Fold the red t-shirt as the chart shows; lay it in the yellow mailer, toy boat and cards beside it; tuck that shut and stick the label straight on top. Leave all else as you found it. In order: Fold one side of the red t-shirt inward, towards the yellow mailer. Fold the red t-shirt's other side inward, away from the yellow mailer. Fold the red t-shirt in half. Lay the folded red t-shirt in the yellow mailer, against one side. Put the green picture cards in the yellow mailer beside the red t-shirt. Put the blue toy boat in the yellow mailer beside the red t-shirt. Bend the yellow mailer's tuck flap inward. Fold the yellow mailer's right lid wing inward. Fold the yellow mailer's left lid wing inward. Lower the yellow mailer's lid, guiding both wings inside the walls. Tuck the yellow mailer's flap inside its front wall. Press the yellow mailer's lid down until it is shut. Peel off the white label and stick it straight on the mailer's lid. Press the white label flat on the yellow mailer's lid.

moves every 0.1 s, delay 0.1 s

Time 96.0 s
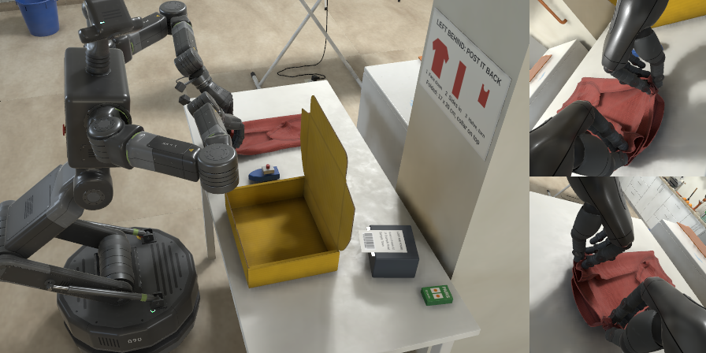C541 R471785617500600500565501576001t515536625i522551626m504553626r487547622l472549609e472730521 L464785645499600500406500535000t512464625i520451625m504449626r487453622l472452609e420735730

R511480503 L511480504
R513479503e498486500 L513479504
R515479504 L515479504
R516479504 L516480504
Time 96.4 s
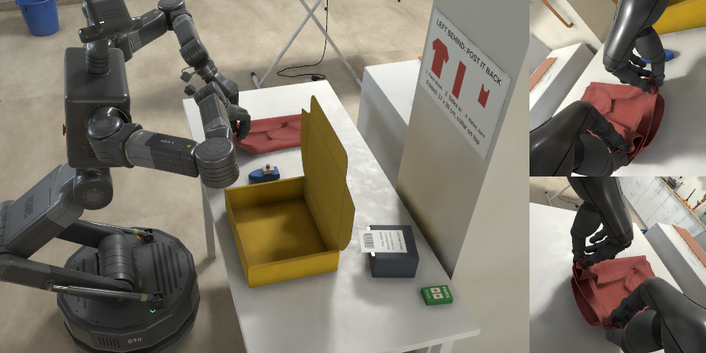C541 R477777619500600499565501576001t515536625i522551626m504553626r487547622l472549609e471725521 L470777646499600500406500535000t512464625i520451625m504449626r487453622l472452609e420730730

R517481505 L517482505
R518482505 L518482505
R520484506 L520484506e503491497
R521486506 L521486506
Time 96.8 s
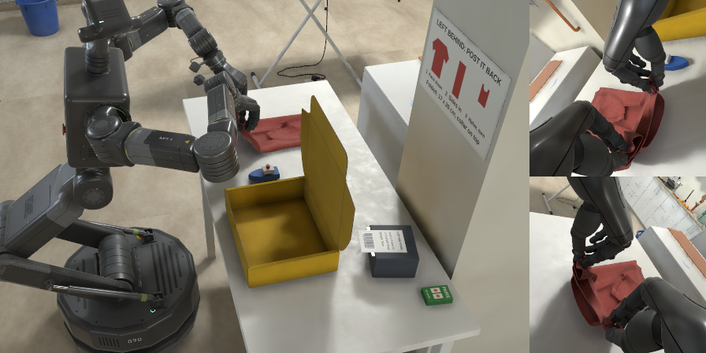C541 R484770621499600499565501576001t515536625i522551626m504553626r487547622l472549609e471722523 L477770648499600500406499535000t512464625i520451625m504449626r487453622l472452609e421727729

R522489506 L522488507
R522490506e502495507 L522489506
R522491507 L522491506
R523491507 L523491507
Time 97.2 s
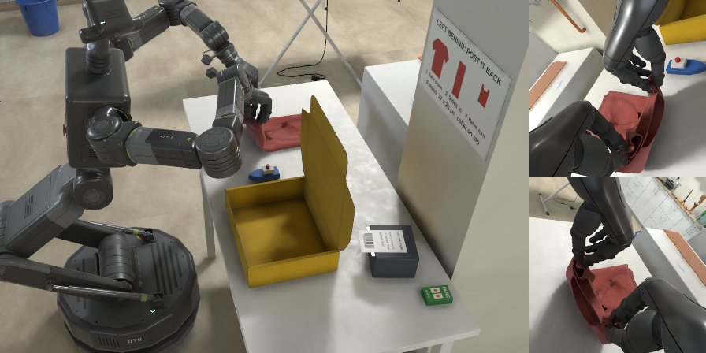C541 R493766623499600499564501576001t515536625i522551626m504553626r487547622l472549609e472721526 L486766651499600500406499535000t512464625i520451625m504449626r487453622l472452609e423726727

R524492506 L523492507
R522492506 L521492506
R514494504 L514494504
hold
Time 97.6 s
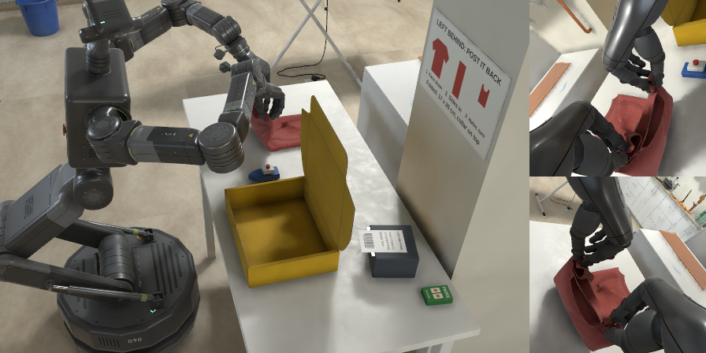C541 R502763625499600499565501576001t515536625i522551626m504553626r487547622l472549609e473721528 L494764653499600500406499535000t512464625i520451625m504449626r487453622l472452609e425725725

hold
hold
hold
hold
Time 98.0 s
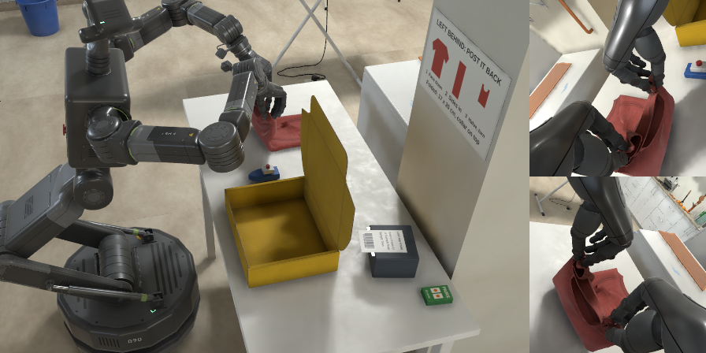C541 R502763626499600499565501576001t515536625i522551626m504553626r487547622l472549609e474721529 L495763653499600500406500535000t512464625i520451625m504449626r487453622l472452609e425725725

hold
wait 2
R509500502 L509501502501500501500
R520502505499500501500 L520502505501500502500
R526503507498500502500 L526503507501500503500
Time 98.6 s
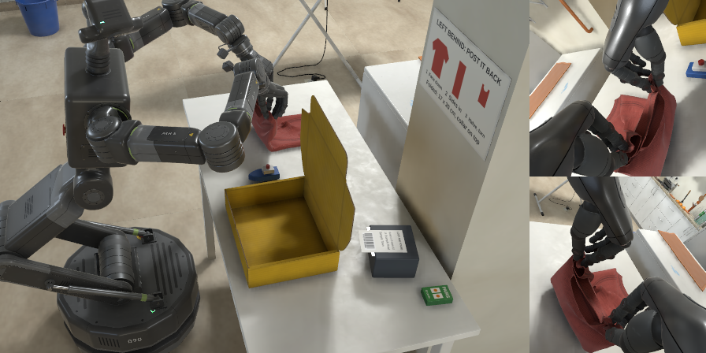C541 R506764626499600499565501576001t515536625i522551626m504553626r487547622l472549609e474721531 L498764654498600501406498535000t512464625i520451625m504449626r487453622l472452609e427726723

R527503508497501502500e506500520 L527503507501500503500e513499487
R525503507497501502500e505499519 L526503507502500503500
R525503507497500502500 L525503506502500503500
R524506506498500502500 L524506506502500503500
